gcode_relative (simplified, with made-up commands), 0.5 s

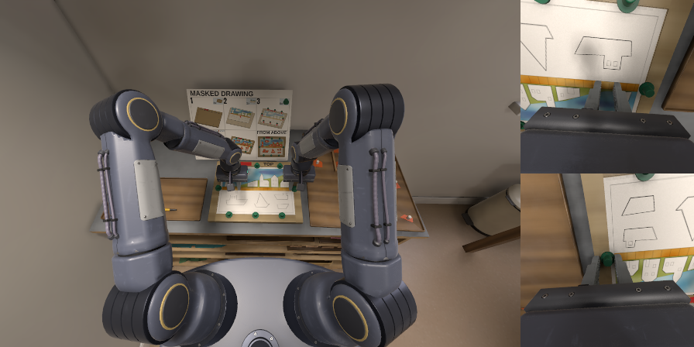R 472 -140 36, 0 0 -100, 2 100 0, 25. L 475 102 31, 0 0 -100, 2 100 0, 21. Base. Head 0 56. Camera 44 0 768, 56 0 -83, 0 -100 0

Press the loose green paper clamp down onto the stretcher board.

T1 G91 G1 X-0.4 Y0.4 Z-3.1 A0.0 B0.1 C0.0 S0.0
T2 G91 G1 X0.0 Y0.0 Z0.0 A0.0 B0.0 C0.0 S21.0
